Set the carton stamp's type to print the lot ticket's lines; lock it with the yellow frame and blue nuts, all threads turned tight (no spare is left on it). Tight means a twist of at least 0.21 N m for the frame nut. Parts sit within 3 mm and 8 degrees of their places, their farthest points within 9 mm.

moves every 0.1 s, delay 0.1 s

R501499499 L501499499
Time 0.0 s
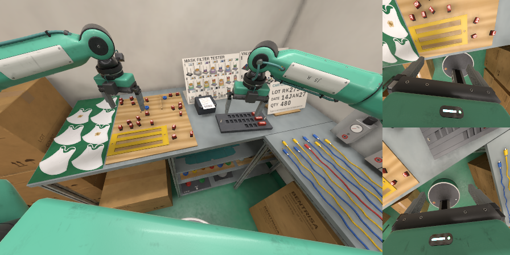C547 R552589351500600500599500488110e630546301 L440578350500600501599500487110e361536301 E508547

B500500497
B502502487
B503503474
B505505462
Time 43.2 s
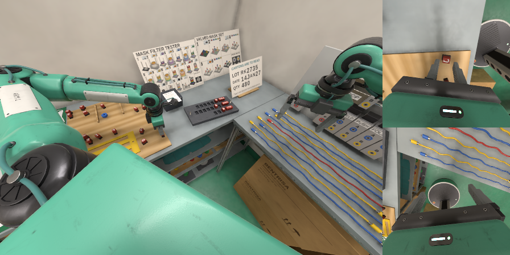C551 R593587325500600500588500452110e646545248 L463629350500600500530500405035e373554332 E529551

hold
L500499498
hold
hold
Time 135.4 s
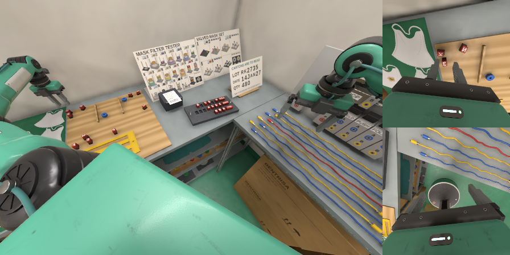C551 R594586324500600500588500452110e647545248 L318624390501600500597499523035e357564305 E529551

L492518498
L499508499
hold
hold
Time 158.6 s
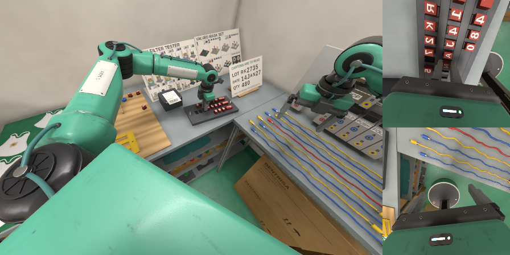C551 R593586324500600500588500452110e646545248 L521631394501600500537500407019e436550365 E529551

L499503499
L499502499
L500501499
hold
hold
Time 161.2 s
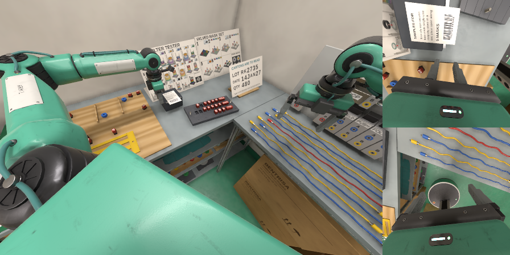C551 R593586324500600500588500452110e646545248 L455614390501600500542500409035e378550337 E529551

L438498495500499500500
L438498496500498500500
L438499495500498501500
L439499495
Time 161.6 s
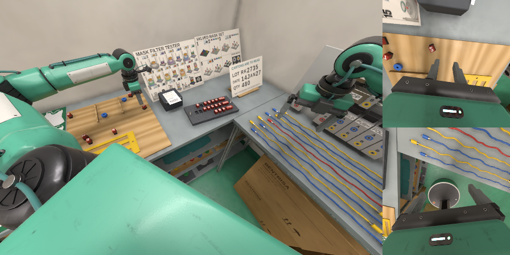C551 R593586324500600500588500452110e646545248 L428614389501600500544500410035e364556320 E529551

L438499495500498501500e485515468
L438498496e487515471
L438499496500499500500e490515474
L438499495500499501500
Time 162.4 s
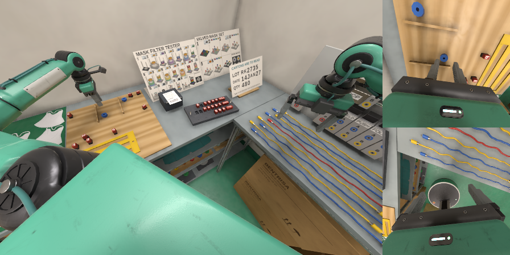C551 R593586324500600500588500452110e647545248 L374614386501600500548499412035e353567295 E529551

L438498496501498500500
L438498496500498501500
L438499496500498501500
L442505496e502500505
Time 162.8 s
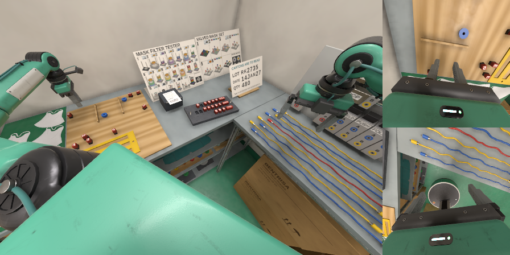C551 R594586325500600500588500452110e647545249 L348614385501600500550499413035e353568292 E529551

L448514497501499501500
L460523498
L474530498500499501500
L488528499
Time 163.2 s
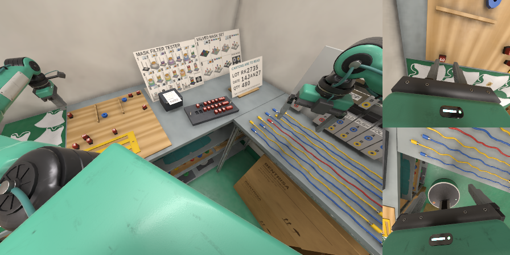C551 R594586325500600500588500452110e647545248 L325620383501600500552499414035e353568294 E529551

L496518500
L500508500
L501502499
hold
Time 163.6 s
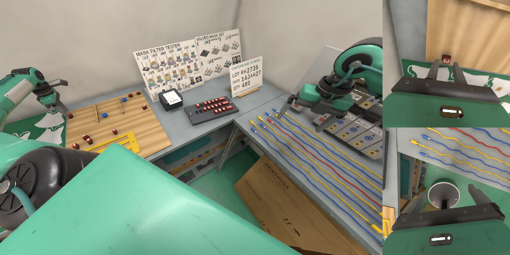C551 R594587324500600500588500452110e647545248 L322630383500600499552499415035e354567296 E529551

hold
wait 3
L502498499
hold
hold
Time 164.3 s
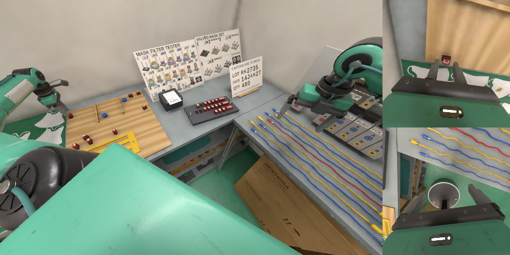C551 R594586325500600500588500452110e647545248 L322630383500600500552500415035e354568296 E529551

L500498498
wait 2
L501501499
L501505499500499500500
L501507499
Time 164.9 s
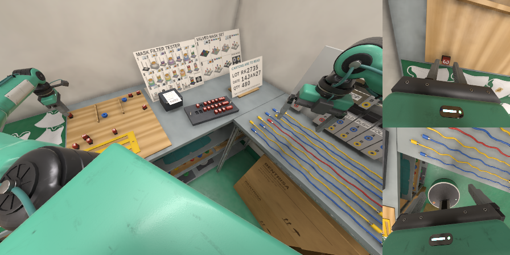C551 R594586325500600500588500452110e647545248 L322630383500600500552500415035e354568295 E529551

L501508498
L501507499
L501505499
hold
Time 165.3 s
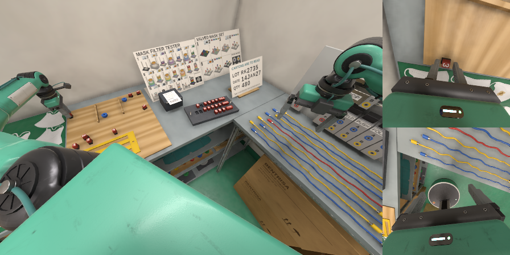C551 R594586325500600500588500452110e647545248 L322634383500600500553500415035e354568296 E529551

hold
L500499498500500500465
hold
hold
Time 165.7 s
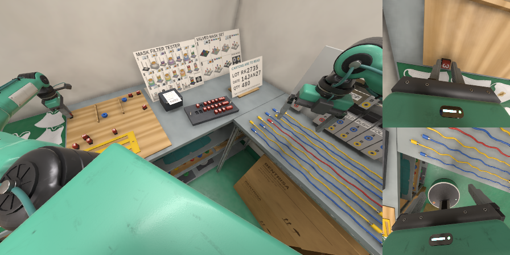C551 R594586325500600500588500452110e647545248 L322635383500600499553499415019e354568296 E529551

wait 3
L501495499
L501490499
L502478499e500502499
L506467499
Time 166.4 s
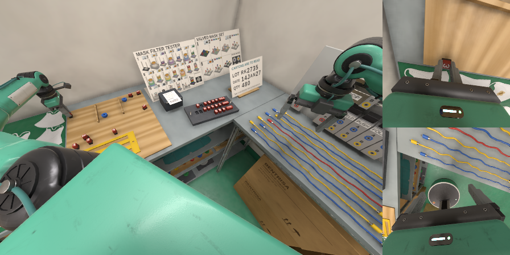C551 R594586324500600500588500452110e647545248 L323633383500600499553499415019e354567296 E529551

L520459501
L536458502500501500500
L550465504500502500500
L558476505
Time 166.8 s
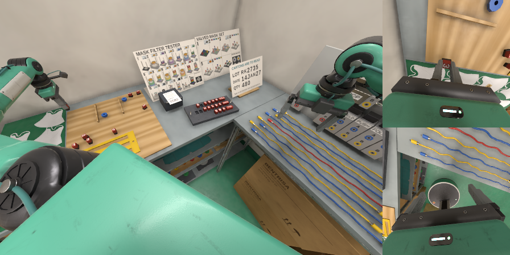C551 R594586325500600500588500452110e647545248 L331617384500600500552500415019e353567293 E529551

L563487506500501500500e502502506
L564495506500502500500
L564499506500502499500
L564500505499502499500
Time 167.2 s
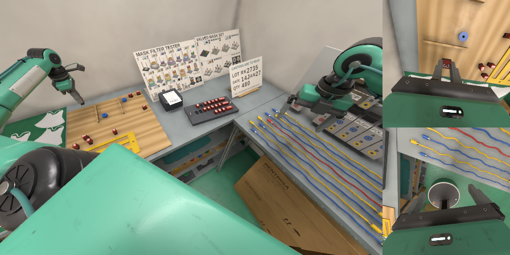C551 R594587325500600500588500452110e647545248 L356611387499600500550501414019e353568294 E529551

L564500505
L564500506500502499500e507493522
L563500506e509493525
L563499506500502499500e511489529
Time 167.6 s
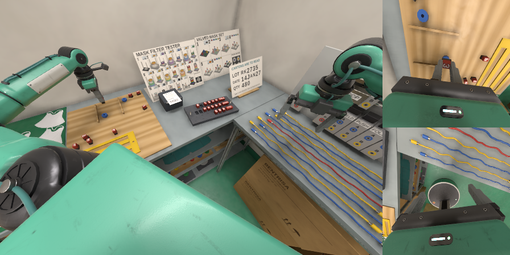C551 R593586324500600500588500452110e646545248 L386611390499600500548500412019e356564304 E529551

L563499506e513486530
L563500505500501500500
L563499506500502500500
L563499505
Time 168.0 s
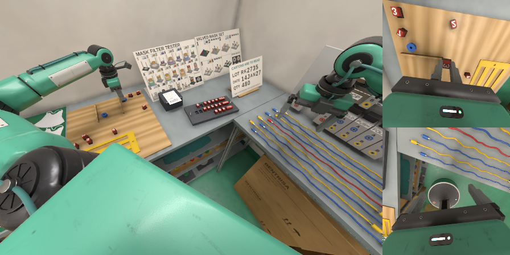C551 R593586324500600500588500452110e646545248 L410611393499600500546500411019e361559314 E529551

L563499506500502499500
L563499505
L562498505501502499500e533484538
L562498506e536482537
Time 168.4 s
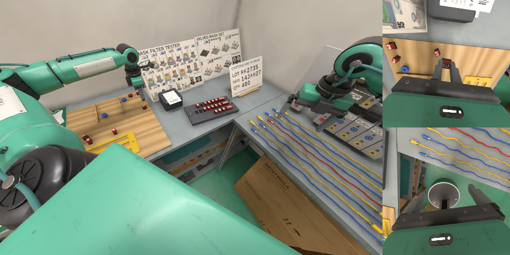C551 R593586324500600500588500452110e646545248 L437611396499600499544500410019e371553329 E529551

L562498506500502500500
L563499505
L563499506501501500500
L562499506501502499500e550489531
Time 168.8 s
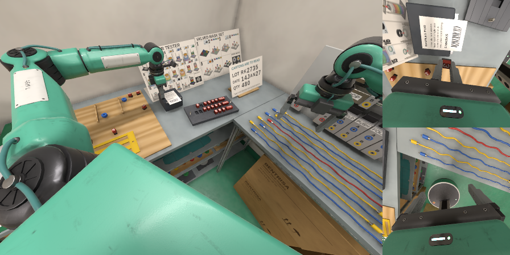C551 R593586324500600500588500452110e646545248 L463611399499600499542500409019e388546345 E529551

L562499505
L562498506501501500500
L562500506500502500500
L561503506
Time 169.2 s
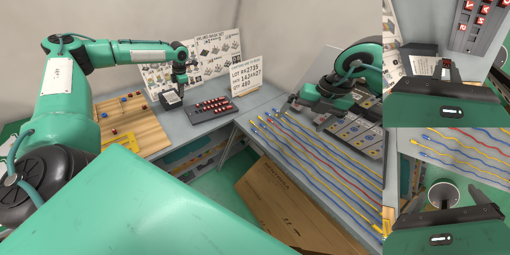C551 R593586324500600500588500452110e646545248 L490611402499600500540500408019e409542357 E529551

L555514505e555505516
L545525503501501500500e549508512
L528532502
L512534501501501499500
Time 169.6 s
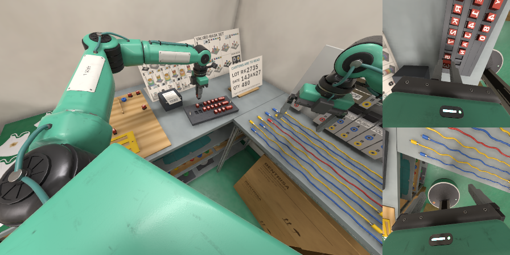C551 R593586324500600500588500452110e646545248 L514617404499600499538500407019e431544364 E529551

L502525500
L499514499
L499505499
hold
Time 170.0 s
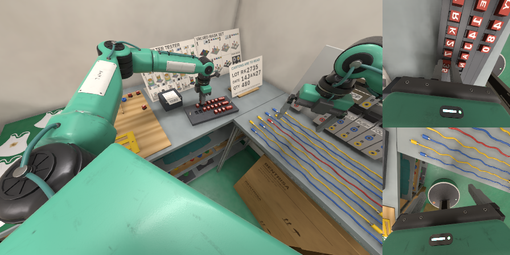C551 R593586324500600500588500452110e646545248 L517628404500600500537500407019e435550365 E529551

hold
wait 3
L499499499
L498499499
hold
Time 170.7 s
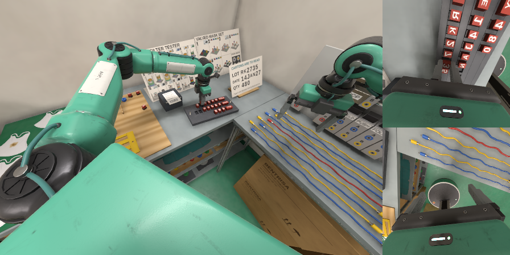C551 R593586324500600500588500452110e646545248 L517629405500600500537500407019e435550365 E529551

hold
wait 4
L500500498
L500502498
L500503498
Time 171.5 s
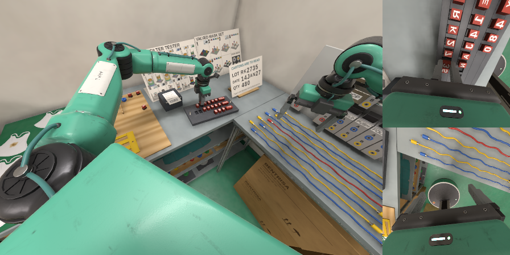C551 R593586324500600500588500452110e646545248 L517629404500600500537500407019e435550365 E529551

L500504499
L500504499
L500504499
L500504499
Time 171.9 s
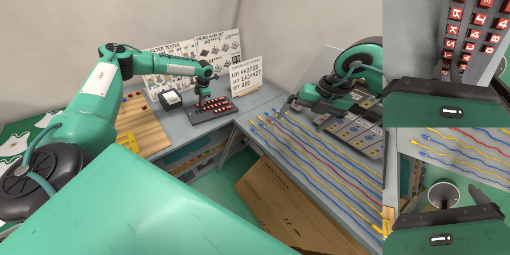C551 R593586324500600500588500452110e646545248 L517631404500600500537500407019e435551365 E529551

L500504499
L499503499
hold
hold
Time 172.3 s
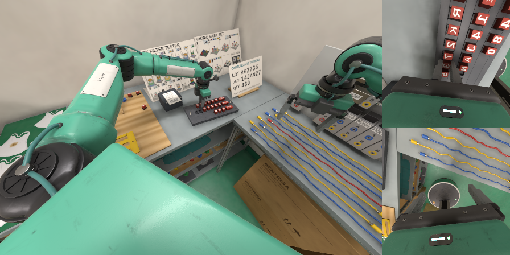C551 R593586324500600500588500452110e646545248 L517633404500600500537500407019e435552365 E529551

L499500499500500500513
hold
hold
L500499499
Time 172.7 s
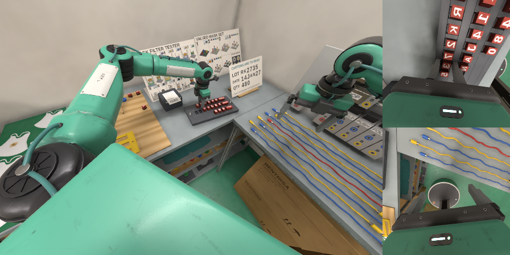C551 R593586324500600500588500452110e646545248 L516633404500600500537500407032e435552365 E529551

L500497498
L500493499
L498483499500498500500e502490500
L494472499500496500500
L484463498500489500503
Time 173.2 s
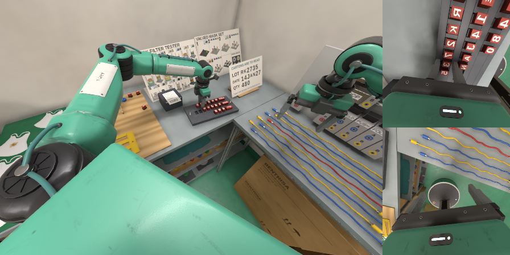C551 R593586324500600500588500452110e646545248 L516630404500600500538500408032e435550365 E529551

L469461498500479501500
L455468497500470501500
L445480497500463500500e454492486
L440491497500459500500e452496483
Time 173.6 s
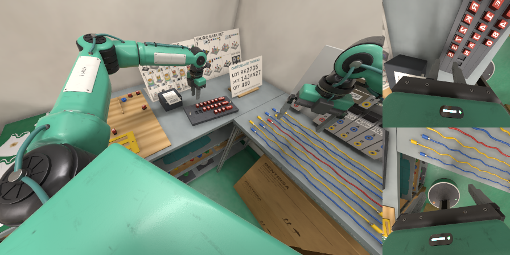C551 R593586324500600500588500452110e646545248 L504616404500600500563500422032e422544362 E529551

L439496497500458500500e453501481
L439498497500458501500e455504479
L439499497500458501500e457505477
L439499496500458501500e460507476
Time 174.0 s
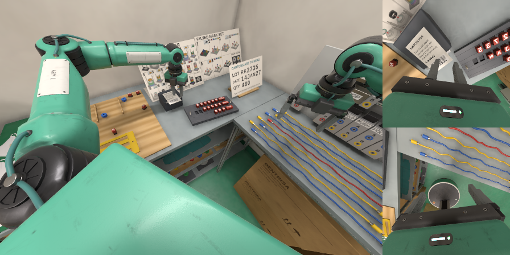C551 R593586324500600500588500452110e646545248 L475613403500600501598500480035e396544350 E529551

L439498496500458500500e460510473
L439499496500458500500e463511472
L439500497500458501500e467511472
L443505497500461501500e472513474
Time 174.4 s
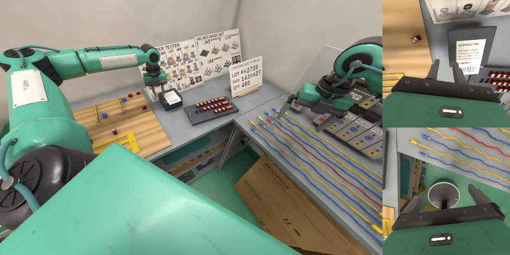C551 R593586324500600500588500452110e646545248 L452614402500600500594499534035e382547340 E529551

L449515497500465501500e477512476
L461524497500472501500
L476530498500482500500
L488528498500491500500
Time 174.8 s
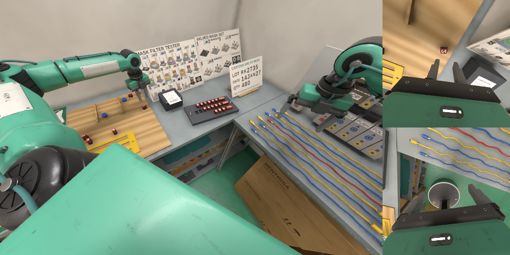C551 R593586324500600500588500452110e647545248 L431620401500600500565500576035e372552330 E529551

L496519499
L500509499
hold
hold
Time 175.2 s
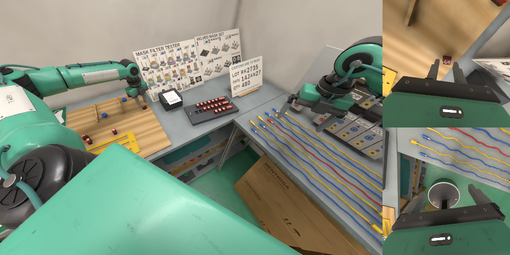C551 R593586324500600500588500452110e646545248 L427629401500600500558500581035e371554329 E529551

hold
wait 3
L502498498
hold
L501499499
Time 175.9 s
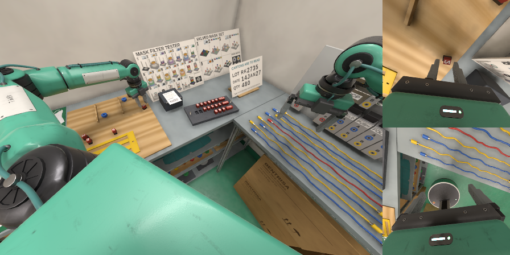C551 R593586324500600500588500452110e646545248 L428629401500600500558500581035e371554329 E529551

hold
hold
L500501499
L500504500500499500500
L501507501
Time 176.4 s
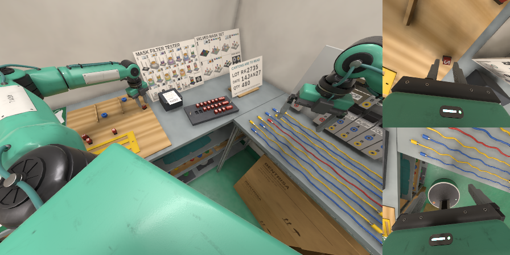C551 R593586324500600500588500452110e646545248 L428630401500600500558500581035e371554329 E529551

L501508500500499500500
L500507499
L500505499
L500502499
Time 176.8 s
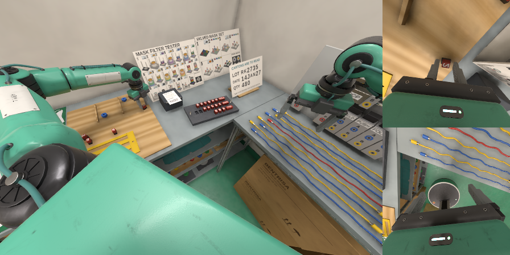C551 R593586324500600500588500452110e646545248 L428634402500600500557500582035e372554331 E529551

hold
hold
L501499498500500500465
hold
hold
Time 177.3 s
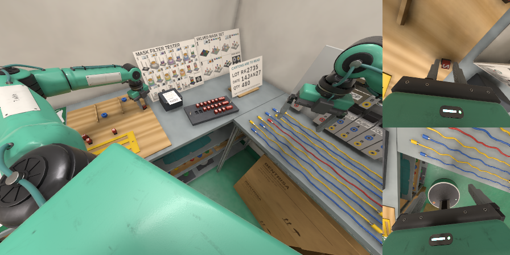C551 R593586324500600500588500452110e646545248 L428634402500600500557500582027e372554331 E529551

hold
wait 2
L500495499
L500490499
L502478499501501500500
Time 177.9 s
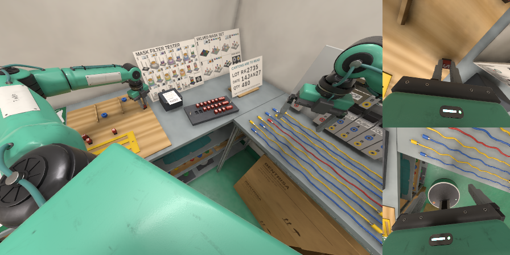C551 R593586324500600500588500452110e646545248 L428633402500600500557500582019e372554331 E529551

L507467498501505500500
L522459496500515500500
L538458494499526500500e515486516
L551466493500535501500e522484523
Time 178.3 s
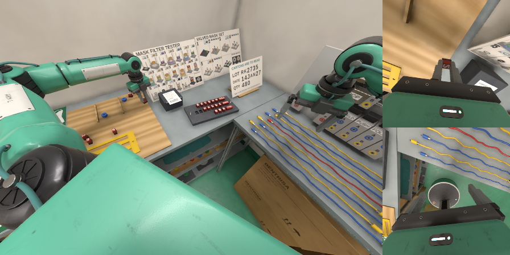C551 R593586324500600500588500452110e647545248 L437617401500600500573500568019e374551332 E529551

L558475493500541500500e528483527
L561487492499543500500e534485530
L561495492500543499500e537487530
L561499491500543499500e538489528
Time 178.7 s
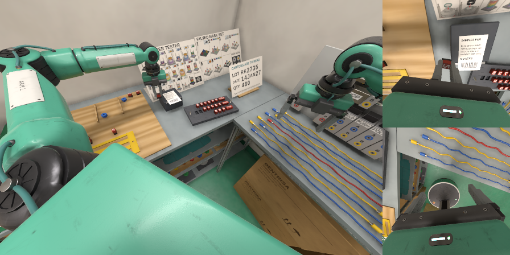C551 R593586324500600500588500452110e646545248 L458611399499600500598501520019e383546341 E529551

L561499491500543499500e542491528
L561499492500542499500e546492527
L561499492500542500500e548494525
L560501491500543500500e550496523
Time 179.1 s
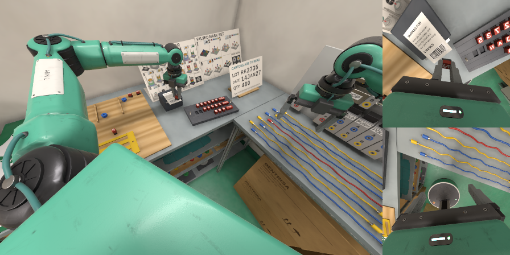C551 R593586324500600500588500452110e646545248 L484611395500600500591500458019e400542352 E529551

L560504492500543499500e552499521
L555514492500539499500e550505518
L547525493500533499500e546512515
L530533495500522499500e532516510
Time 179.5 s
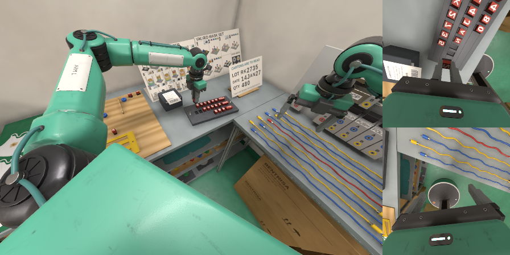C551 R593586324500600500588500452110e646545248 L511617392499600500546500411019e425543362 E529551

L513533498501511499500e519516506
L503525499
L500514499
L499505499500500500500
